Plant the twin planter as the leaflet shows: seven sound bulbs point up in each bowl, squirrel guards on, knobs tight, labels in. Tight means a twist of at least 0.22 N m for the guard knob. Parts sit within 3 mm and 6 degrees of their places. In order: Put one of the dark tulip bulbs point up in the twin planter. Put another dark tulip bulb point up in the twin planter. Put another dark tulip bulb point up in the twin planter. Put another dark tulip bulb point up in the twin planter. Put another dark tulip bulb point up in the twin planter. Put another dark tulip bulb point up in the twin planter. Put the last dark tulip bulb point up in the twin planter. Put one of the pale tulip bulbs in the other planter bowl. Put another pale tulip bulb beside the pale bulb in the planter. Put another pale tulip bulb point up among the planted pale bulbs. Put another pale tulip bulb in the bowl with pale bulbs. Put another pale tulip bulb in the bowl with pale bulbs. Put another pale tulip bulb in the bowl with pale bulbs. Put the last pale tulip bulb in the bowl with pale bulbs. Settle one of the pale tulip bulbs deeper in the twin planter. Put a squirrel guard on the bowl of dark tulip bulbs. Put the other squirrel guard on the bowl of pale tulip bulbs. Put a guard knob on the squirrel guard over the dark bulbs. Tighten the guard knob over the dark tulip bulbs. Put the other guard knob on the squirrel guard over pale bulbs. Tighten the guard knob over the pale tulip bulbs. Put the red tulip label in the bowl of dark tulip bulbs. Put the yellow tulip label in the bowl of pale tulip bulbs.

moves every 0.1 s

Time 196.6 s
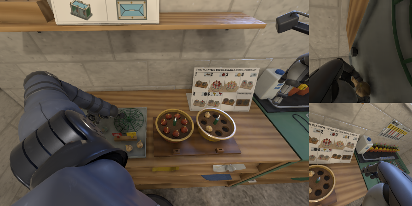C548 R591563315500600500568500573096t515488623i521606624m504606625r487607622l472604602e615544233 L400672357439569460554500416017t515475625i515430625m506456574r490460566l479461559e407571329 E543547

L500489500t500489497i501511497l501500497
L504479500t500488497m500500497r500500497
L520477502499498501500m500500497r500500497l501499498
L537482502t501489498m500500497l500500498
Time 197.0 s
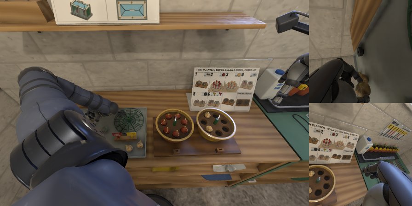C548 R591563315500600500568500573096t515488623i521606624m504606625r487607622l472604602e616544233 L404665357439568459555500417015t515474624i515431625m506456570r491460562l479461556e406567329 E543547

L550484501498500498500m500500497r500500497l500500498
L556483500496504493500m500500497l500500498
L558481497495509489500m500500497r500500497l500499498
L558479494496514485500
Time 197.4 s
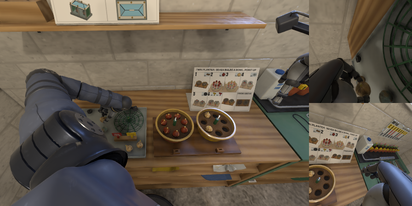C548 R591563314500600500568500573096t515488623i521606624m504606625r487607622l472604602e615544233 L426657357443572460550491414015t515474624i515431625m506456566r491460559l479460553e408569330 E543547

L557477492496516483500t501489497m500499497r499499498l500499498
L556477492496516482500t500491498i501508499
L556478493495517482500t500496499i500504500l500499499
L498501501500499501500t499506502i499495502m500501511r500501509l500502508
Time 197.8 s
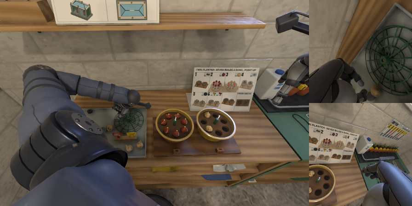C548 R591563315500600500568500573096t515488623i521606624m504606625r487607622l472604602e615544233 L451648355454583468523476406000t516463622i516442623m506455563r490459557l478459551e408566331 E543547

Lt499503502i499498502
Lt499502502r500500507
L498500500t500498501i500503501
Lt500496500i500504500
